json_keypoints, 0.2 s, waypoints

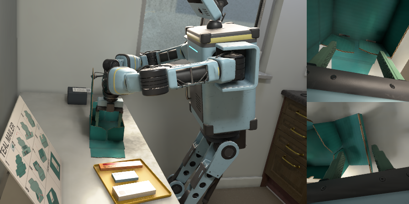R 507 -212 79, 7 28 -96, 7 -96 -28, 58. L 478 96 84, 0 0 -100, -100 -8 0, 89. Base. Camera 479 1392 636, -14 -94 -31, -99 10 13
{"right": {"points": [498.0, -246.3, 193.4, 504.0, -174.6, 89.7, 509.6, -249.6, 67.7]}, "left": {"points": [477.5, 95.9, 204.1, 423.6, 91.2, 83.9, 532.5, 100.3, 84.4]}, "base": [0.0, 0.0, 0.000]}

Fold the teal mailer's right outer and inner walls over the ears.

{"right": {"points": [507.9, -222.9, 149.9, 503.5, -162.0, 39.4, 511.1, -238.6, 24.6]}, "left": {"points": [476.0, 96.2, 192.2, 421.7, 91.2, 72.1, 530.9, 100.4, 72.3]}, "base": [-0.1, -0.1, 0.000]}
